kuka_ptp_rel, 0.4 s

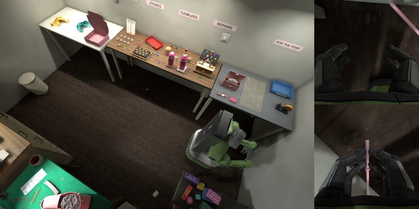R joints -27 5 38 53 140 119 18, 495 14 99, 0 0 -100, -85 52 0, 2, tips 19 -7 146, 18 11 146, -18 11 146, -18 -7 146. L joints 7 -29 82 48 42 -121 127, 475 245 170, 5 1 -100, 3 -100 0, 90, tips 18 53 147, 18 -53 147, -18 -53 147, -18 53 147. Torso joints 30. Base. Camera -452 -674 2202, -21 42 -88, 88 47 1

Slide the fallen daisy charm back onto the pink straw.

R: GRIP(0.0)
SET_base({forward -47.9, left -1.8, turn_left 0.05})
